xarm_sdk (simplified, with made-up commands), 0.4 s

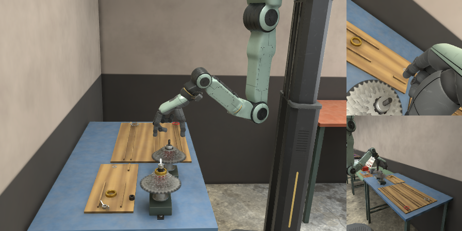R 434 179 202, 0 0 -100, 100 6 0, 74, tips 19 1 150, 26 114 151, 7 74 135, -13 48 79. Base. Camera 298 1452 678, 9 -95 -30, -99 -10 2
arm.set_servo_cartesian([433.7, 179.5, 202.0, 179.9, 0.1, 93.7])
arm.set_gripper_position(547)
arm.move_thumb(19.3, 0.8, 149.6)
arm.move_index(26.1, 114.3, 151.4)
arm.move_middle(6.7, 73.9, 135.4)
arm.move_ring(-13.2, 48.4, 79.4)
base.move(0.0, 0.0, 0.0)

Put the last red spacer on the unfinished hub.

arm.set_servo_cartesian([433.8, 179.5, 201.8, 179.9, 0.1, 93.7])
arm.set_gripper_position(603)
arm.move_thumb(19.3, -12.7, 147.4)
arm.move_index(19.7, 125.2, 148.4)
arm.move_middle(8.0, 51.5, 92.3)
arm.move_ring(-13.2, 48.2, 78.9)
